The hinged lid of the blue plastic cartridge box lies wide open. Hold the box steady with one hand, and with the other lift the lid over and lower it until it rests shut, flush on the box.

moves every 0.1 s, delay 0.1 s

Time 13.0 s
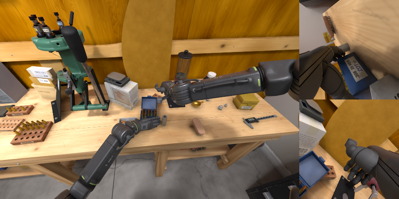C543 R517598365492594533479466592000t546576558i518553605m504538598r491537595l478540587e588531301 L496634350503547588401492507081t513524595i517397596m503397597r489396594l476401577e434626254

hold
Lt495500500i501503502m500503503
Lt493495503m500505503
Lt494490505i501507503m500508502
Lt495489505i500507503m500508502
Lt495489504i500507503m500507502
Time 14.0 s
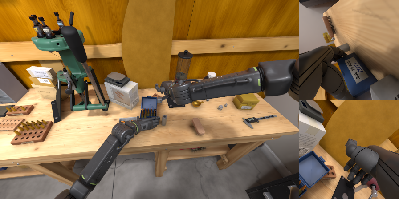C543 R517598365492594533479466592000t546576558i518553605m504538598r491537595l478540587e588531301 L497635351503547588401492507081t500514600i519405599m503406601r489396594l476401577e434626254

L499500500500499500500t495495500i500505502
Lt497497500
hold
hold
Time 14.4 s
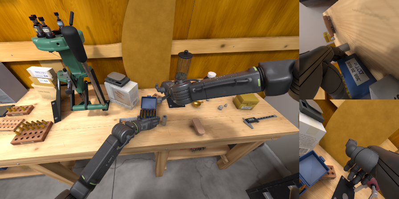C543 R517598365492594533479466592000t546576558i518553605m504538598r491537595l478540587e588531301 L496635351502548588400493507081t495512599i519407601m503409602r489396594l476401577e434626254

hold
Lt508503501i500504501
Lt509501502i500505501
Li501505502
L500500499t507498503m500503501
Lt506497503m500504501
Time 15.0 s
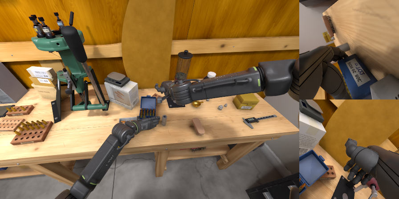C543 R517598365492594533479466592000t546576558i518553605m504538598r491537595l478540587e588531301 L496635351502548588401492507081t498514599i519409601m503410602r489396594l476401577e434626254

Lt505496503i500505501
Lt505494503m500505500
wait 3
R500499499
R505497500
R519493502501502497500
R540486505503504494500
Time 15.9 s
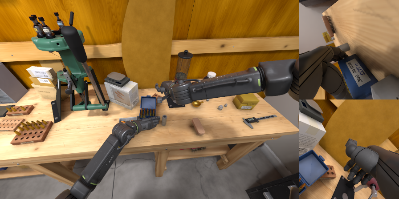C543 R518598365492594533479466592000t546576558i518553605m504538598r491537595l478540587e588531301 L497634351502548588401492506081t499515599i519410601m503411602r489396594l476401577e434626254

R565479505504506491500
R587473502504508490500e544482459
R603470494504510490500e553484445
R611470483503511491500e557491433
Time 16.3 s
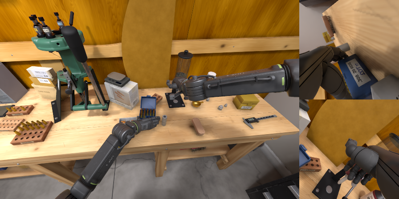C543 R536592367502593537481464591000t546576558i518553605m504538598r491537595l478540587e598527293 L497634351502548588401492507081t499514599i519410601m503411602r489396594l476401577e434626254

R609476471501511494500e559503423
R597485460500509498500e557520418
R576496453500505504500e550538418
R548507452500500508500e541556425
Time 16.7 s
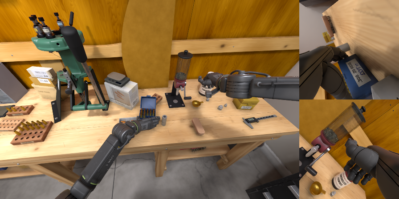C543 R571584360513591539489463592000t546576558i518553605m504538598r491537595l478540587e617527270 L496634351502547588401492507081t499515599i519410601m503411602r489396594l476401577e434626254

R517514456501495512500e529570438
R487516463503489515500
R463513472506485516500e506583470
R447507479508482516500e497579485
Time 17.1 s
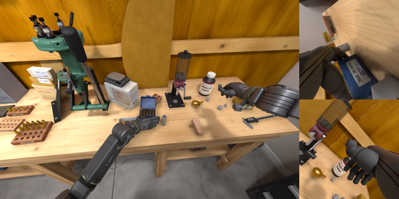C543 R582587347501592540491460591000t546576558i518553605m504538598r491537595l478540587e629547248 L496634351502547588401492507081t499515599i519410601m503412602r489396594l476401577e434626255

R439498485509481515500e491571497
R440493488509482513500e487559505
R449490491509485510500e487545508
R463491494507489507500e490530508
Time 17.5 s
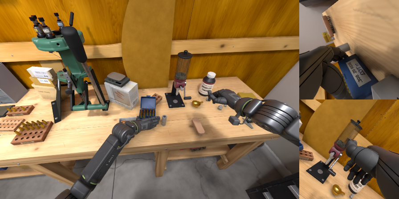C543 R565588341477586546481450584000t546576558i518553605m504538598r491537595l478540587e627572244 L496635351502548588401492507081t499515599i519410601m503412602r489396594l476401577e434626255

R478494496504493504500e494517505
Re497507503
R496498498
R498499499
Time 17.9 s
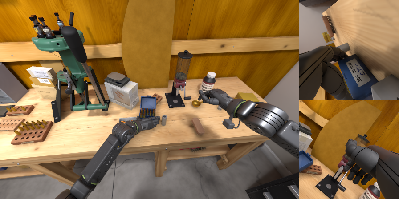C543 R555586339468582548476444579000t546576558i518553605m504538598r491537595l478540587e625579246 L496634351502548588401492506081t499515599i519410601m503412602r489396594l476401577e434626255

hold
hold
R496500502500501499500e496502503 Le499492498
R492502506499502499500
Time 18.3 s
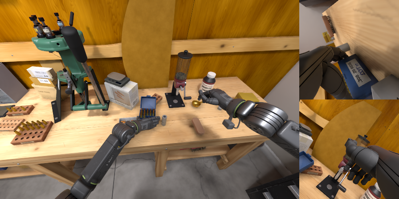C543 R555586339467581548476444579000t546576558i518553605m504538598r491537595l478540587e625580246 L496634351502548588401492507081t499515599i519410601m503412602r489396594l476401577e434626255

R485504513498503498500l504499500
R477507521496504497500
R466509531495505495500
R458512538493507494500
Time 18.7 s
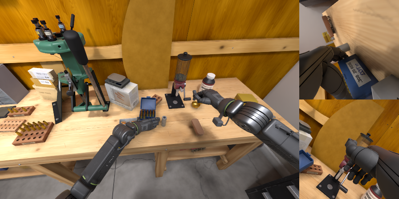C543 R550590344471583547477447581000t546576558i518553605m504538598r491537595l478540587e620587252 L496637351502547588401492507081t499515599i519410601m503412602r489396594l476401577e434626254

R451514543493508493500
R448515545492509492500
R447516546492509492500
R448517546491509491500
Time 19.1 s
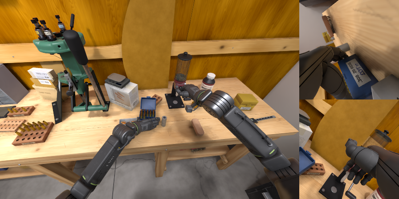C543 R536595358481589541481456588000t546576558i518553605m504538598r491537595l478540587e603599273 L497637351502548588401492506081t499515599i519410601m503412602r489396594l476401577e434626254

R450519545492510491500
R452521544492509492500
R454524543495507494500
R457527542
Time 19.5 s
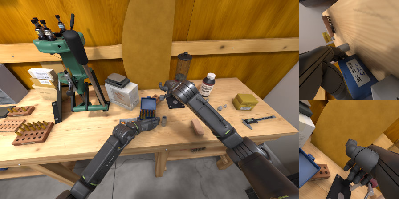C543 R522601370492594534486465593000t546576558i518553605m504538598r491537595l478540587e581600290 L497637351502548588401492506081t499515599i519410601m503412602r489396594l476401577e434626254

R461531540
R466536537
R472539532
R478541526
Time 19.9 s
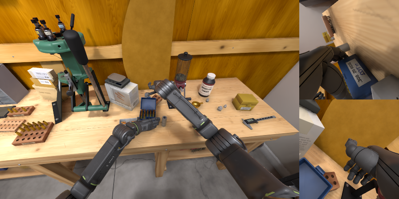C543 R507612385497595532488468594000t546576558i518553605m504538598r491537595l478540587e565598297 L497637351502548588401492506081t499515599i519410601m503412602r489396594l476401577e434626254

R484540519
R488538513
R492533506
R494528500
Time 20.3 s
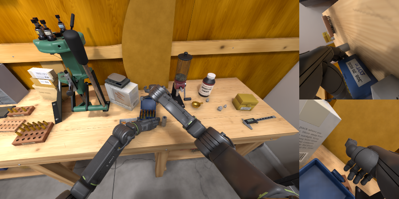C543 R501624392497595532488467594000t546576558i518553605m504538598r491537595l478540587e555598298 L497637351502548588401492507081t499515599i519410601m503412602r489396594l476401577e434626254

R497521493e499507495
R498514488e504507495
R499504486
R500495486
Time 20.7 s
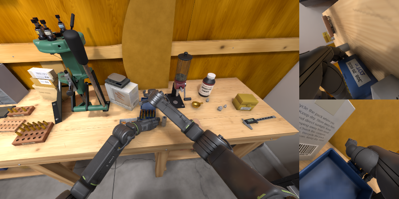C543 R500630390496594533488467594000t546576558i518553605m504538598r491537595l478540587e554600296 L497637351502548588401492507081t499515599i519410601m503412602r489396594l476401577e434626254

R500485489
R501480489r500498499l504498498
R501475487m500499499r500496498l505496496
R502472483500499501500m500498498r500495497l505495496
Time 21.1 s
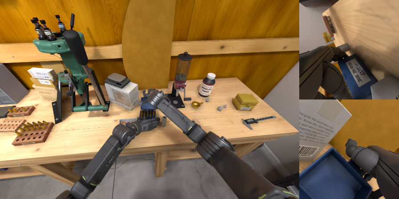C543 R500626386496594533488467594000t546576558i518553605m504538598r491538595l478541587e557602295 L497637350502548588401492507081t499515599i519410601m504412602r489396594l476401577e434626254

R502471478501495501500r501494497l505493495
R501473474501490502500m500499499l505493495
R499477469501484502500m500500501r501499500l506496497
R498481466501480503500m500501501r500502501l505502502
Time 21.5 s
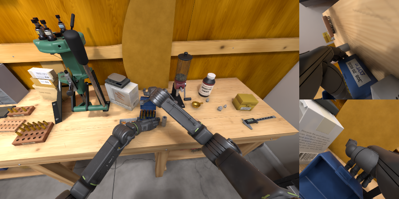C543 R501618381494594533484466593000t546576558i518553605m504537596r491533593l478535583e562602294 L497637351502548588401492507081t499515599i519410601m504412602r489396594l476401577e434626254

R498487463501477503500r500503502l505505503
R498493462500477503500
R498500463499478503500r500502501
R498506465499479503500e531499488
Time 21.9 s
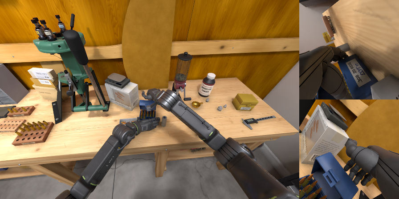C543 R500614370484593532464464586000t546576558i518553605m504538598r491536595l478539586e572604291 L497637351502548588401492507081t499515599i519410601m504412602r489396594l476401577e434626254

R498510469499481503500
R498513473499484502500
R498514478499489502500
R499514482499493501500
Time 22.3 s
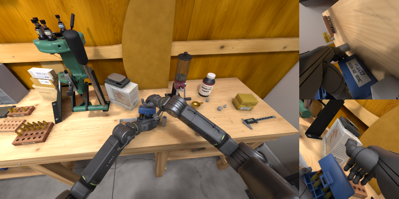C543 R499616359475593527448464577000t546576558i518553605m504538598r491537595l478540587e581603287 L497636351502548588401492507081t499515599i519410601m504412602r489396594l476401577e434626254

R499512486
R499511489
R499510492
R499508495
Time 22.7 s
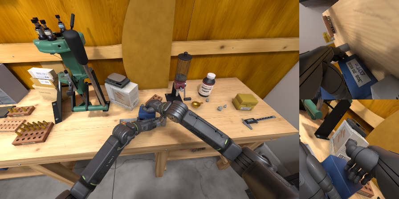C543 R499621354473593524443464574000t546576558i518553605m504538597r491537595l478540587e584605284 L497636351502548588401492507081t499515599i519410601m504412602r489396594l476401577e434626254

R499508497
R500508497 Lt510495503
R500508498m500499501 Lt509496503
R500508498m500498502
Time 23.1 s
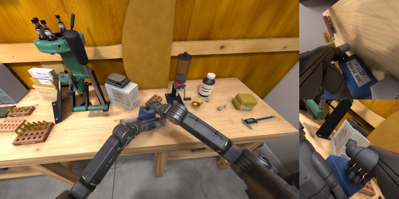C543 R499622353472593525443463574000t546576558i518554605m504538597r491537595l478540587e584606283 L497637351502547588401492507081t502516599i519410601m504412602r489396594l476401577e434626254

Rm500497502
R500505500 Li500503501m500503501
Rm499500502 Lt501495502i501503501m501503500
Rm499502502
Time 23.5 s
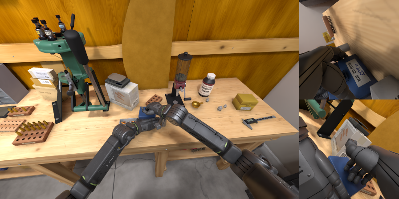C543 R499623353472593525443464574000t546576558i518553605m504535597r491537595l478540587e584606283 L497637351502548588401492507081t508517600i519410601m503411602r489396594l476401577e434626254

Rm499504502
Rm500505502
R500501500m500506502 Lt504498501i500502500m500502500
R500497500m500507503 Lt499500500i499500500m500500501l500499500
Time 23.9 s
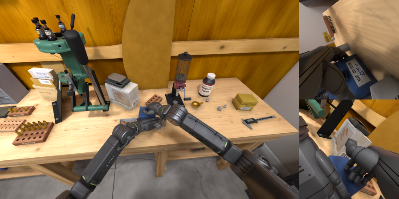C543 R499623353472593525443464574000t546576558i518554605m504537597r491537595l478540587e584606282 L497637351502548588401492506081t508517600i520410601m504411602r489396594l476401577e434626254

R501490500m501505503 Lt500501499i500499499m500499499r500499499l500499499
R504479499i500498500m501501502 Lt499502499i500498499m500498499r500498498l500498498
R510468496i500499500m500496499 Lt499502498i501497498m500497498r500497498l499498498
R518459493m500495498 Lt499503498i500496498m500497498r500496497l499498497
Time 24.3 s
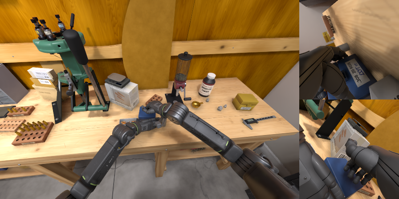C543 R500620352473593524443464574000t546576558i518553606m505542600r491537595l478540587e585606283 L497637351502548588401492506081t508519599i519408600m504409601r489395593l476399575e434626254

R526457490i500501500 Lt500506496i500492497m500493497l499498497
R534458488 Lt502505497i499493497m500492497r500499499l500499499
R536465487m500499499 Lt504503498i499495498m500492498r500502501l501500500
R535471488 Lt504500500i498497499m500494499r500504503l501501501
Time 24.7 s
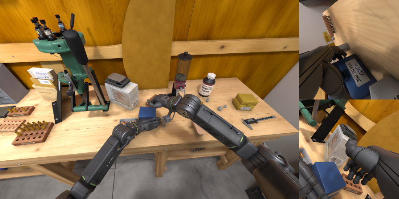C543 R508607349472593524443464574000t546576558i518553605m505538598r491537595l478540587e592600283 L497637351502548588401492506081t508524595i519401597m504402598r489392590l475399575e434626254

R529479490 Lt503500500i499498499r500504503
R521486492 Ll500501501
R513492495 Lt501500500i500499500
Li500499500
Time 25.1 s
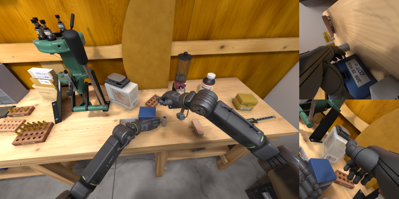C543 R517600347472593524443464574000t546576558i518553606m504538598r491537595l478540587e600595280 L497637351502548588401492506081t512524595i518398596m504397597r489396594l476400576e434626254

hold
hold
hold
Rt505497504i500504500m499515507r498516506l501514504 L499497495
Rt511485516i500509500m499525508r499521507l500523505 L499494489
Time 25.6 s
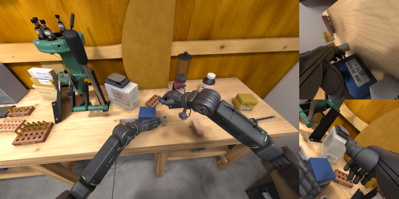C543 R518599347472593524443464574000t546576558i518553606m505538598r491537595l478541587e602594280 L497637351502548588401492506081t512524595i518397596m504397597r489396594l476400576e434626254

Rt506469530i500514500m499528506r499525506l501523504 L497488479
Rt487451539i500517500m499524502r500521503l499524501 L494483470
Rt459439533i500518500m500518501r500522501l499520498 L489476459
Rt460447519i500518500m500519500r500516500l499517495 L485472453
